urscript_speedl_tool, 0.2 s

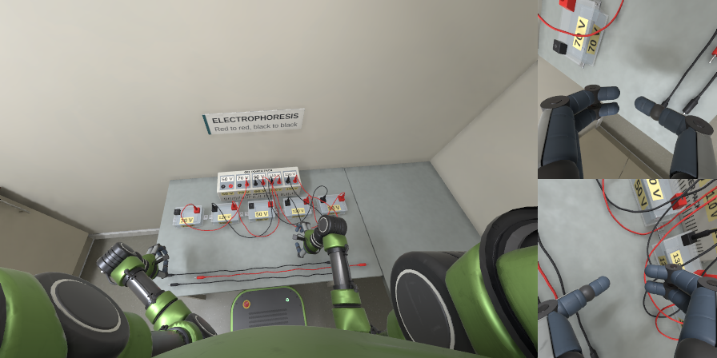R 125 879 272, -35 84 42, 19 -38 91, 42, tips 0 -31 130, 12 29 131, -12 29 131. L -426 873 186, 4 87 49, 40 43 -81, 18, tips 0 18 130, 12 -17 131, -12 -17 131. Base. Camera 1795, 0 84 55, 100 0 0

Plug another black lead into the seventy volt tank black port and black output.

speedl(in_tool([-0.221, -0.043, -0.059, 0.28, -0.52, -0.34]), a=5) # right
rq_move(186) # right
set_thumb([0.000, 0.016, 0.001]) # right
set_index([0.000, -0.015, 0.000]) # right
set_middle([0.000, -0.015, 0.000]) # right
speedl(in_tool([-0.039, 0.085, 0.013, -0.47, -0.23, 0.51]), a=5) # left
rq_move(219) # left
set_thumb([0.000, 0.000, 0.000]) # left
set_index([0.000, 0.000, 0.000]) # left
set_middle([0.000, 0.000, 0.000]) # left
set_base([0.000, 0.000, 0.00])
